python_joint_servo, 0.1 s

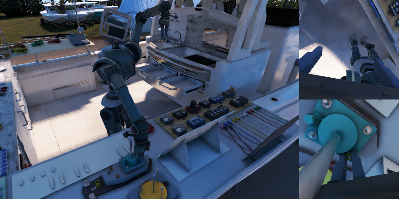R joints -56 133 -12 67 -18 48 140, 426 -593 91, 0 0 -100, -11 99 0, 12. L joints -1 141 36 93 -33 108 -148, 312 276 536, 0 0 -100, 0 -100 0, 110. Torso joints 508. Base. Camera 689 -1257 865, -27 82 -51, 95 31 0
right.servo_j([-0.971, 2.327, -0.206, 1.168, -0.316, 0.843, 2.435])
right.gripper.move(0.012)
left.servo_j([-0.011, 2.465, 0.637, 1.629, -0.567, 1.893, -2.587])
left.gripper.move(0.110)
torso.move(0.508)
base.move(0.000, 0.000, 0.000)

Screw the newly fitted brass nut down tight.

right.servo_j([-0.968, 2.318, -0.193, 1.170, -0.341, 0.845, 2.368])
right.gripper.move(0.028)
